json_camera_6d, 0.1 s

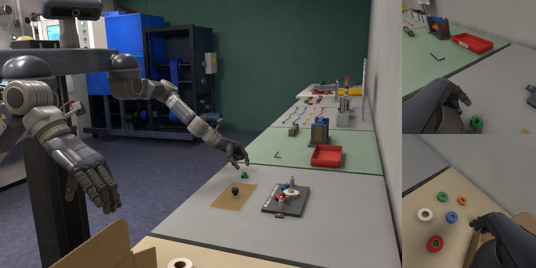R -220 131 683, 4 97 23, 91 5 -40, 96, tips 15 -12 123, 21 106 124, 4 106 125, -13 107 122, -28 104 102. L 167 124 1379, 42 87 -24, -74 18 -64, 27, tips 15 -18 124, 15 -76 126, 7 -44 74, -10 -40 66, -21 -40 60. Base. Camera 493, -5 -97 -23
{"right": {"position": [-0.220, 0.131, 0.683], "rotation": [0.403, -0.227, 0.887, 0.914, 0.053, -0.402], "gripper": 0.096, "thumb": [0.015, -0.012, 0.123], "index": [0.021, 0.106, 0.124], "middle": [0.004, 0.106, 0.125], "ring": [-0.013, 0.107, 0.122], "little": [-0.028, 0.104, 0.102]}, "left": {"position": [0.167, 0.124, 1.379], "rotation": [0.518, -0.452, -0.726, -0.743, 0.182, -0.644], "gripper": 0.027, "thumb": [0.015, -0.018, 0.124], "index": [0.015, -0.076, 0.126], "middle": [0.007, -0.044, 0.074], "ring": [-0.010, -0.040, 0.066], "little": [-0.021, -0.040, 0.060]}, "base": [0.000, 0.000, 0.000]}

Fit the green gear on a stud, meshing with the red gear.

{"right": {"position": [-0.220, 0.131, 0.683], "rotation": [0.403, -0.228, 0.887, 0.914, 0.053, -0.402], "gripper": 0.096, "thumb": [0.015, -0.012, 0.123], "index": [0.021, 0.106, 0.124], "middle": [0.004, 0.106, 0.125], "ring": [-0.013, 0.107, 0.122], "little": [-0.028, 0.104, 0.102]}, "left": {"position": [0.170, 0.132, 1.378], "rotation": [0.519, -0.452, -0.726, -0.742, 0.183, -0.644], "gripper": 0.019, "thumb": [0.015, -0.023, 0.124], "index": [0.015, -0.069, 0.125], "middle": [0.007, -0.044, 0.074], "ring": [-0.010, -0.040, 0.066], "little": [-0.022, -0.040, 0.059]}, "base": [0.000, 0.000, 0.000]}
